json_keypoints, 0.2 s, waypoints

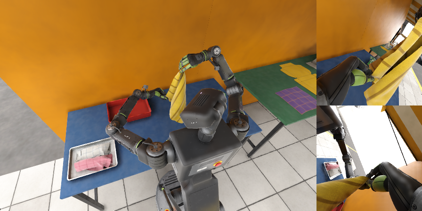R 466 -85 1353, 27 69 -67, -46 71 54, 0, tips 14 49 123, 23 55 127, 1 50 127, -12 47 122, -28 49 109. L 498 2 1112, -54 -72 -43, -79 61 -4, 0, tips 15 -41 126, 22 -53 126, 8 -50 126, -13 -47 122, -28 -49 110. Base. Camera -243 296 1909, 64 -20 -74, -31 -95 -2
{"right": {"points": [433.1, -168.3, 1433.3, 470.6, -92.5, 1347.6, 461.5, -78.4, 1358.4], "thumb": [14.4, 49.0, 122.7], "index": [23.5, 54.5, 126.5], "middle": [1.4, 49.6, 126.6], "ring": [-12.1, 47.1, 121.9], "little": [-28.0, 49.1, 108.9]}, "left": {"points": [563.4, 88.3, 1163.5, 490.4, 7.7, 1111.7, 506.2, -4.6, 1112.5], "thumb": [15.3, -41.0, 125.9], "index": [22.5, -52.8, 126.4], "middle": [8.1, -50.4, 126.0], "ring": [-12.5, -47.1, 122.0], "little": [-28.0, -49.3, 109.6]}, "base": [0.0, 0.0, 0.000]}

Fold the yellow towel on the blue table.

{"right": {"points": [444.9, -176.3, 1425.5, 479.7, -100.2, 1338.9, 472.7, -85.8, 1351.0], "thumb": [19.5, 78.2, 104.6], "index": [18.8, 32.0, 116.0], "middle": [5.2, 36.8, 119.1], "ring": [-12.0, 47.6, 121.9], "little": [-27.9, 49.7, 108.9]}, "left": {"points": [581.4, 117.6, 1200.1, 521.7, 39.0, 1131.3, 538.1, 27.6, 1132.9], "thumb": [19.8, -82.9, 104.4], "index": [18.2, -27.8, 114.4], "middle": [5.1, -38.8, 119.3], "little": [-27.9, -49.3, 109.6]}, "base": [0.1, -0.2, 0.000]}
